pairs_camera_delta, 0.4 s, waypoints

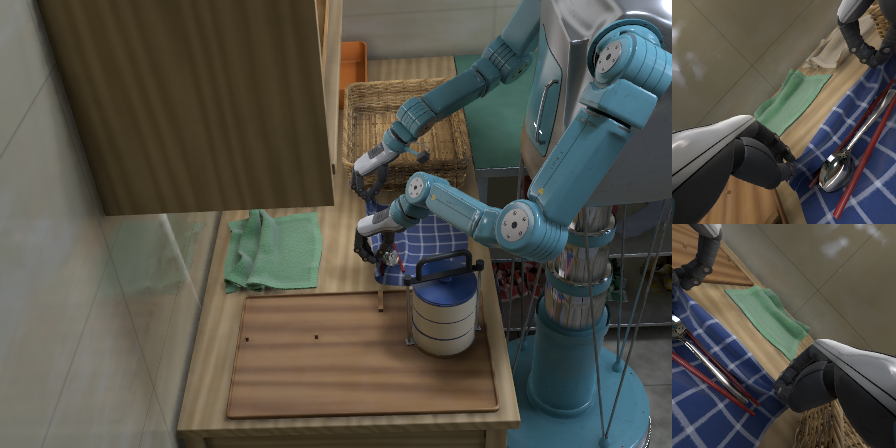R 81 -65 1930, 3 78 62, -99 9 -8, 0, tips 14 49 120, 19 55 125, 4 55 124. L 84 68 1761, 2 77 64, 99 9 -14, 0, tips 17 -43 123, 22 -56 125, 5 -51 122. Base. Camera 1221, -7 -77 -63

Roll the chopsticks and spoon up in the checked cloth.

R: position x=+13 y=-2 z=-1 rotation rx=+0.0 ry=-1.5 rz=+1.8 thumb thumb_x=+4 thumb_y=+14 thumb_z=-7 index index_x=+0 index_y=-16 index_z=-7 middle middle_x=+1 middle_y=-6 middle_z=-3 | L: position x=+17 y=-2 z=-5 rotation rx=+0.3 ry=-1.4 rz=+1.6 thumb thumb_x=+1 thumb_y=-20 thumb_z=-9 index index_x=-2 index_y=+17 index_z=-7 middle middle_x=+0 middle_y=+2 middle_z=-1
